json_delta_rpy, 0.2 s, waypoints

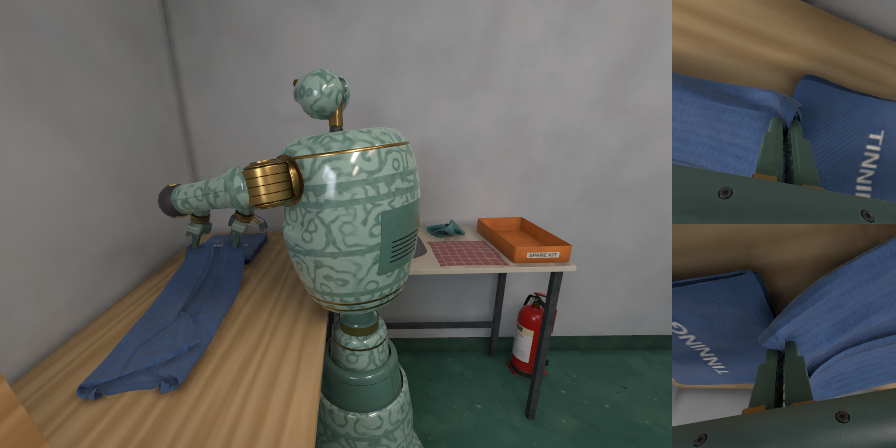R 544 94 916, 44 15 -89, -64 74 -19, 4. L 664 200 914, 41 11 -91, 65 -73 21, 5. Base. Camera -556 661 1357, 66 -68 -31, -73 -68 -4

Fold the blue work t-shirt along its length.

{"right": {"position": {"x": 13.1, "y": -29.6, "z": 35.1}, "rotation": {"roll": -4.6, "pitch": -3.9, "yaw": 0.2}, "grip": 0.00}, "left": {"position": {"x": 14.5, "y": -31.1, "z": 35.0}, "rotation": {"roll": -4.9, "pitch": -4.5, "yaw": 0.2}, "grip": 0.00}}
